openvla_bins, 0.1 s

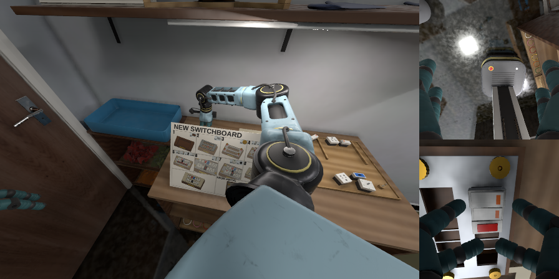R -16 -67 809, 1 63 78, 19 -76 61, 50, tips 19 -33 131, 19 33 131, -19 14 109, -19 -13 109. L -465 190 306, 0 70 72, 58 -58 57, 112, tips 19 66 131, 19 -66 131, -19 -66 131, -19 66 131. Base. Head -54 46. Camera 623, 0 -70 -72

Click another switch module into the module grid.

128 128 128 128 128 128 113 128 128 128 128 128 128 128 128 128 128 128 128 128 128 128 128 128 128 255 128 128 128 128 128 128 128 128 128 128 128 128 128 128 128 128 128
